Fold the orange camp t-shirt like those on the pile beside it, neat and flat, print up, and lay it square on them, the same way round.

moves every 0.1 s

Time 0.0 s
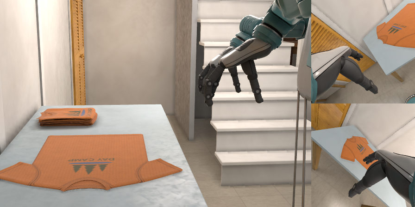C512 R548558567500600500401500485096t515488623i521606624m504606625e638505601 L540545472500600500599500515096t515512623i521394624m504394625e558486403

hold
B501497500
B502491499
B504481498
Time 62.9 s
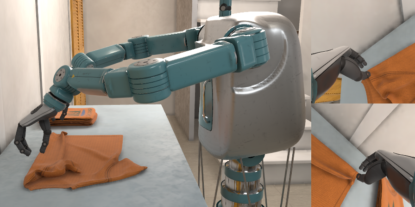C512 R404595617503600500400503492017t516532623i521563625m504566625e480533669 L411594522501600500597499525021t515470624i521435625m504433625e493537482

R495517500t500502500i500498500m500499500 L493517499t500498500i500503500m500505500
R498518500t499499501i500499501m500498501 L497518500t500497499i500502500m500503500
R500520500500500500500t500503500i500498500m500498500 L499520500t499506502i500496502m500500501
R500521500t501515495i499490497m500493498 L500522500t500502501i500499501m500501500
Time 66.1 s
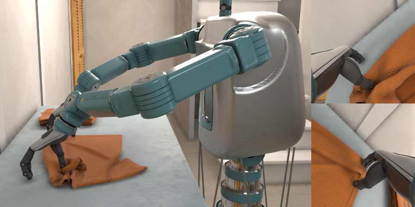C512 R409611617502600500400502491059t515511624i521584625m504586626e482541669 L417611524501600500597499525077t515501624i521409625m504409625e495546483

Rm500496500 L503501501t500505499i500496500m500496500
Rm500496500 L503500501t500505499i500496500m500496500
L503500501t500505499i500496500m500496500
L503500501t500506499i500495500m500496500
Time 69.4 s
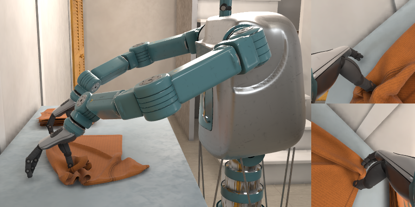C512 R409611617502600500400502491057t515511624i521583625m505583625e482541669 L421611525493600499596507526096t515509623i522395624m504394625e497546480

hold
Ri500501501m499502500 Lt501499500
Ri500500501
hold
L499504500
L496504499
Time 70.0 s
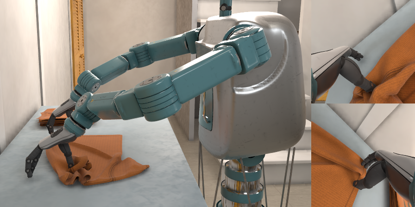C512 R409611617502600500400502491057t515511624i521583626m504583625e482541669 L421611525493600499596507526096t516509623i522395624m504394625e497547480

L494503498
L491503497
Rm500501501 L489503497
L488503497
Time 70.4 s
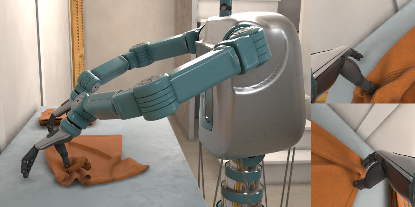C512 R409611617502600500400502491058t515511624i521583626m504583625e482541669 L418611524493600499596507526096t516510623i522395624m504394625e496546481

L487503496
Ri500499499 L486503496
L486503496
Rm500501500 L486503496
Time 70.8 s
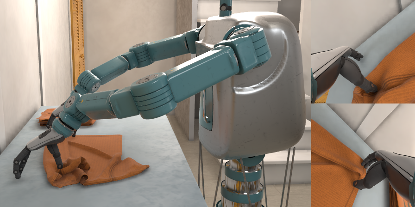C512 R409611617502600500400502491057t515511624i521583625m504583625e482541669 L413611522493600499596507526096t516510623i522395624m504394625e495546484

L486503495
L486503496
L487503496
Ri500500501 L488503497
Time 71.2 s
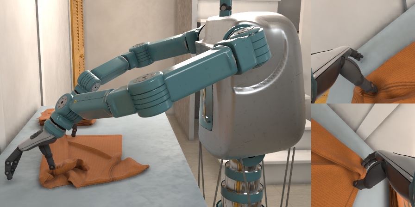C512 R409611617502600500400502491057t515511624i521583625m504583625e482541669 L407611521493600499596507526096t516510623i522395624m504394625e493546488

L489503496
L490503497t500497501
L492503497
L495503498
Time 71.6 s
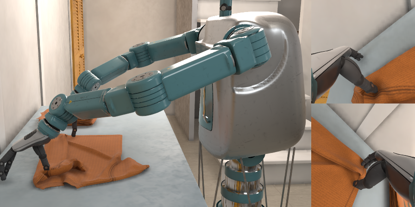C512 R409611617502600500400502491057t515511624i521583626m504583625e482541669 L404611520494600499596507526096t516512622i522395624m504394625e492546491

Lt499496501
hold
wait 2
L496503499
Ri500501499 L493503498
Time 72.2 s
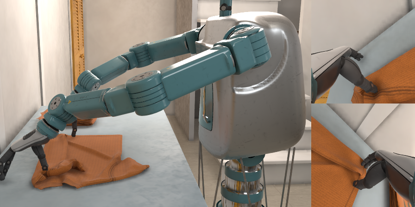C512 R409611617502600500400502491057t515511624i521583626m504583625e482541669 L403611520493600499596507526096t515511623i522395624m504394625e491546491

L491503498
Rm500500501 L491503497
L490503497
L489503497
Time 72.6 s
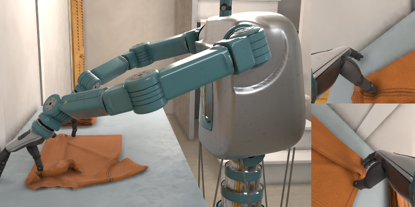C512 R409611617502600500400502491057t515511624i521583625m504583625e482541669 L399611519493600499596507526096t515511623i522395624m504394625e490546495

L490503497t501497500
Ri500500501 L490503497
L491503497
L492503498
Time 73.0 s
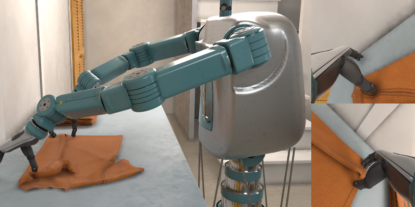C512 R409611617502600500400502491057t515511624i521583625m504583626e482541669 L396611518493600499596507526096t515510622i522395624m504394625e489546499

Rm500501500
hold
hold
R500501500t500499500
R501495501t500497500i500504500m500505501
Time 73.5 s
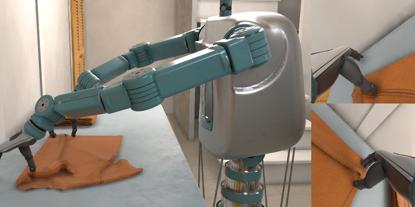C512 R409611617502600500400502491057t515511624i521583626m504583625e482541669 L395611518493600498596507526096t515510622i522395624m504394625e488546501

R501487500500500500500 Lt501498501
R502481500500500501500t500494500i500506500m500508500
R504479500500500502500t500497500i500502500m500502499
R506480501500500503500t500493500i500506500m500505499 Lt501497501
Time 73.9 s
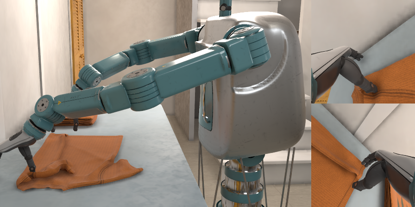C512 R410604617500600500400500491068t515506624i521588626m504590626e482538672 L395611517493600498596507526096t515510623i522395624m504394625e488546501

R509482501500500503500t501496500i500503500m500501500e505490513
R514484501499500504500t501492500i500507500m500506500e506491515
R518485502499500504500t500497500i500503500m500503500
R523488503500500504500t500493500i500507500m500507500
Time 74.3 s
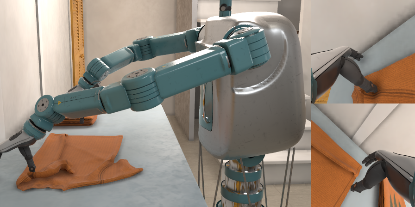C512 R416597617494600499401494491081t515499625i521595626m504594625e485535678 L395611517493600498596507526096t516510623i522395624m504394625e488546500

R526489503500500505500t500497500i500503500m500504500
R529493504499500505500t500493499i500507499m500508500
R529495504499500505500t500497500i500503500m500504500
R527497503500500505500t500493499i500507499m500507500
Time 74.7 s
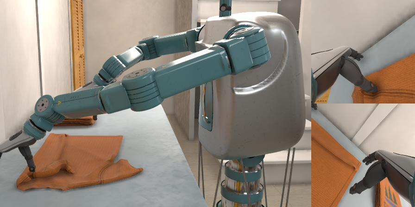C512 R427593619486599498401486491094t515493624i521602625m504602626e491535686 L395611517493600498596507526096t516510623i522395624m504394625e488546500

R523498502500500504500t500495499
R513500501
hold
R500501500
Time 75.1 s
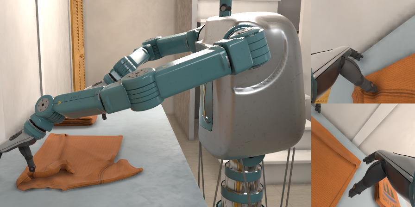C512 R433592619483598498402483492096t515488623i521604625m504606626e494536689 L395611517493600498596507526096t516510623i522395624m504394625e488546500

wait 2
Rt502501500i500502499
Rt524515503i501506498m500505499
Rt552544494i503523488m500515497
Rt558573475i504532481m500529491
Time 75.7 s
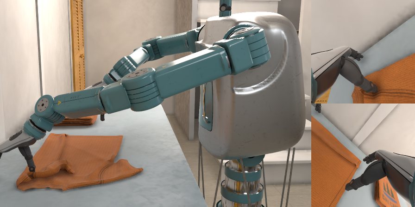C512 R433592619483599498402483491094t540502625i522611622m504612625e494536689 L395611517493600498596507526096t516510623i522395624m504394625e488546500

Rt530589457i504530478m500535484
Rt492577456i503521481m501526485
Rt477547472m501514489
Rt485518488m500509491
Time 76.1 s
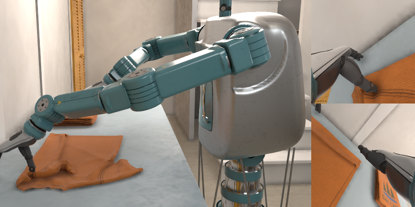C512 R433592619483599498402483491031t565597579i526640602m504647608e494536689 L395611517493600498596507526096t516510623i522395624m504394625e488546500

Rt492507496
Rt495503499m500504496
Rt496502500
Rt498501500
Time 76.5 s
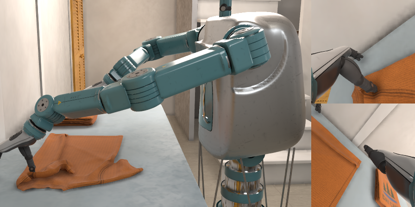C512 R433592619483599498402483491028t556604575i526641600m504653602e494536689 L395611517493600498596507526096t516510623i522395624m504394625e488546500

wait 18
Lt500498500
hold
hold
hold
Lt501497501
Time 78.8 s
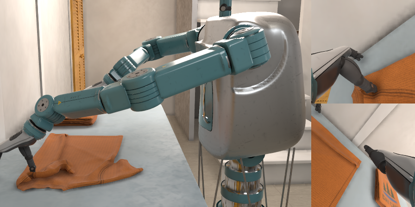C512 R433592619483599498402483491028t556604574i526641600m504653602e494536689 L395611518493600498596507526096t515510622i522395624m504394625e488546500

R498502500500500501500
R495507499501500503500e498501497
R493511498501500504500
R492514498501501505500 Lt501497500
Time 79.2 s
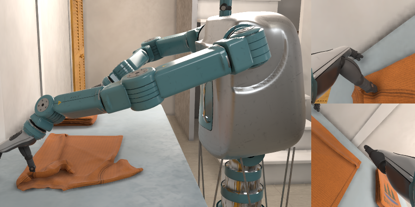C512 R431595619479598499403479491028t556604574i526641600m504653602e493537688 L395611517493600498596507526096t515510623i522395624m504394625e488545501

R491517499502501506500
R491520499502501506500
R491521498502500506500 Lt501497501
R492523498501500506500
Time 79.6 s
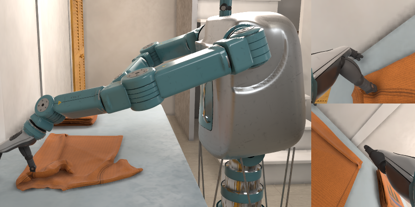C512 R427604619471596503405471492028t556604574i526641600m504653602e493542685 L395611518493600498596507526096t516509622i522395624m504394625e488545501

R493523499501500505500
R494524499501501504500e498512491
R495524499
R497523499501500502500
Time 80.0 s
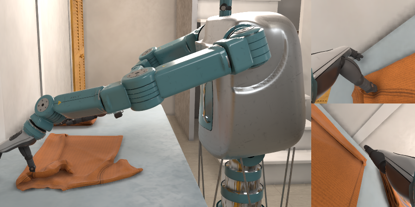C512 R425613618466594504406466492028t556604574i526641600m504653602e492548681 L395611517493600498596507526096t516509623i522395624m504394625e488545501

R499522500 Lt500498501
R500522500500500500500
R500520500 Lt500498500
R500517500
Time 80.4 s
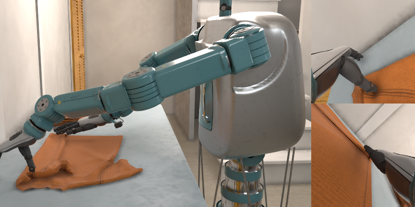C512 R425622618466594504406466492028t556604574i526641600m504653602e493553679 L395611518493600498596507526096t515510623i522395624m504394625e488545501

R500513500
hold
hold
Ri501503496
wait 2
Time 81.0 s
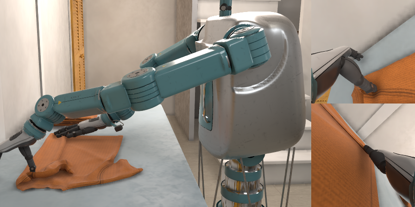C512 R425624618466594504406466492028t556604574i526641600m504653602e493555678 L395611518493600498596507526096t515509622i522395624m504394625e488545501

R502494500
R504488499 Lt501498501
R505482498e498490506
R506481498e498489506
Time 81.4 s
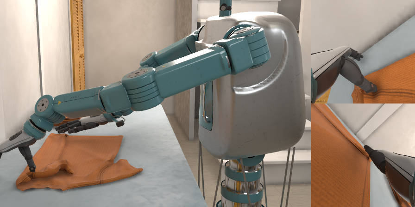C512 R427619618465594504406466492028t556604574i527641600m504653602e493553679 L395611518493600498596507526096t515510623i522395624m504394625e488546501

R506481498e499491506 Lt501498500
R506485497e500493504
R507490490500499500500e498497499
R508496482500497500500e496501494 Lt501497501
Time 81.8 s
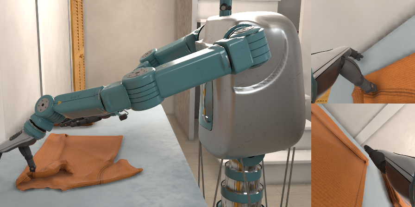C512 R430613615465594503406466491028t556604574i527641600m504653602e493550681 L395611518493600498596507526096t516509622i522395624m504394625e488545501

R510499476500495500500e494505490
R512499473500495500500e494505488
R514499469500494500500e493506485
R515499467500494500500e493506483
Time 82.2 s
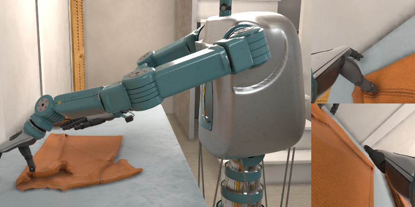C512 R435613603465594501408466483028t556604574i527641600m504653602e490552676 L395611517493600498596507526096t516509623i522395624m504394625e488546501

R516499464500493500500e492507481
R516498462500493500500e492507478
R517498461500493500500e492508476
R518498461500493500500e492507475
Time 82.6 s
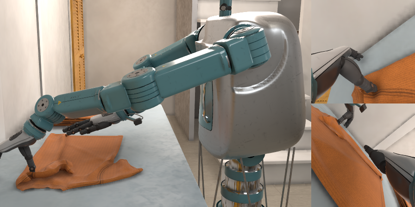C512 R442612587465594497410465474028t556604574i527641600m504653602e487555667 L395611518493600498596507526096t516509623i522395624m504394625e488545501

R518498460500493500500
R517498460500492500500
R517498461500492499500
R516498462500493499500e495503472 Lt500498501
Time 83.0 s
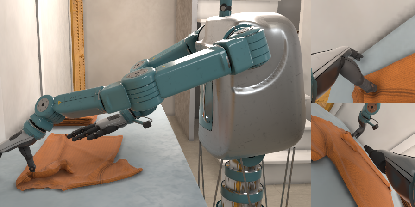C512 R449611570466594494413466464028t556604574i527641600m504653602e484558656 L395611517493600498596507526096t516509623i522395624m504394625e488546501

R516498463500493500500e495502472
R515498465500494500500e497503473 Lt500498500
R514499468500494500500e499504476
R513499471500495500500e499502478
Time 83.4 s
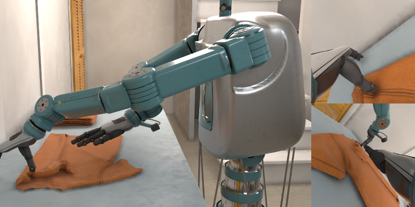C512 R455610556466594491417466457028t556604574i527641600m504653602e483559644 L395611518493600498596507526096t516509622i522395624m504394625e488545501

R512499475500495500500 Lt501497501
R509499479500496500500
R505499488
hold
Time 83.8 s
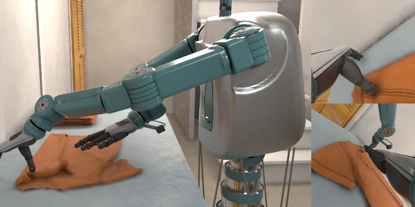C512 R459610549467594490418466453028t556604574i527641600m504653602e483560637 L395611518493600498596507526096t516509623i522395624m504394625e488546501

hold
Lt500498500
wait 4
Lt501498501
hold
hold
hold
Lt500498500
hold
hold
Lt500497501
hold
hold
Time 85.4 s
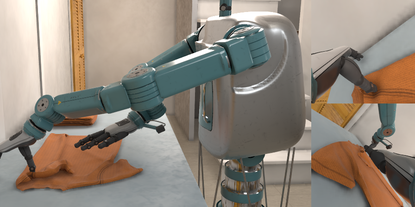C512 R459610549467594489418466453028t556604574i527641600m504653602e483560637 L395611518493600498596507526096t515509623i522395624m504394625e488546501

hold
Lt501498500
hold
hold
Lt501498501
hold
hold
hold
Lt500498500
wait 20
Lt501499500
hold
hold
hold
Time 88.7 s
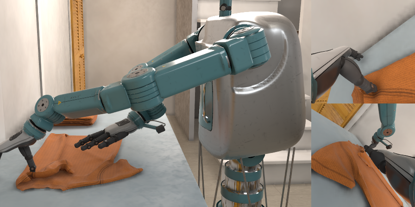C512 R459610549467594489418466453028t556604574i527641600m504653602e483560637 L395611518493600498596507526096t516509622i522395624m504394625e488546501

hold
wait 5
R494501494499501500500
R488501489497503500500
R484501486497504501500
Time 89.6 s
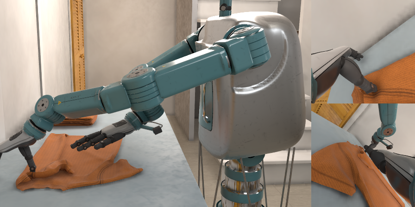C512 R456610546466593488417465456028t556604574i527641600m504653602e483561635 L395611517493600498596507526096t516509622i522395624m504394625e488546501

R483502485497505501500
R482503484496505501500e502500483
R482504484496505501500
R481504485496505501500
